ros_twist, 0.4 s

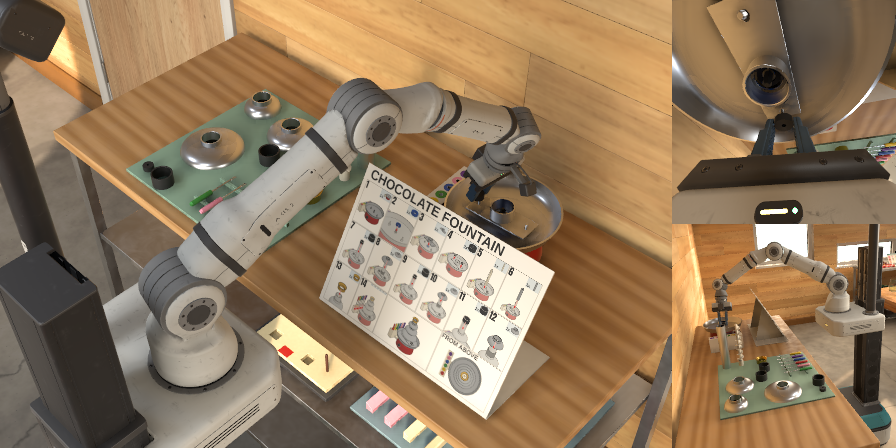R 733 -78 128, 6 37 -93, -99 15 -1, 26. Base. Camera -453 -906 1384, 50 53 -68, 71 -71 -3

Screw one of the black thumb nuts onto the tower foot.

twist: {linear: {x: 0.003, y: -0.005, z: -0.016}, angular: {x: 0.00, y: 0.00, z: 0.00}}
gripper: {position: 0.020}
cmd_vel: {linear: {x: 0.000, y: 0.000}, angular: {z: 0.000}}
